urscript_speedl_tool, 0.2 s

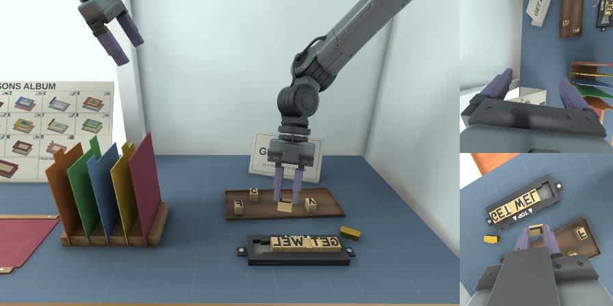R 124 357 558, -11 93 -36, -96 -1 26, 29. L -235 69 739, 39 89 25, -11 31 -94, 94. Base. Camera 442, 0 41 91, 100 0 0

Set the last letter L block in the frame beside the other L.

speedl(in_tool([0.078, 0.031, 0.034, 0.59, 0.01, -1.51]), a=5) # right
rq_move(201) # right
speedl(in_tool([0.000, 0.000, 0.000, 0.00, 0.00, 0.00]), a=5) # left
rq_move(0) # left
set_base([0.000, 0.000, 0.00])
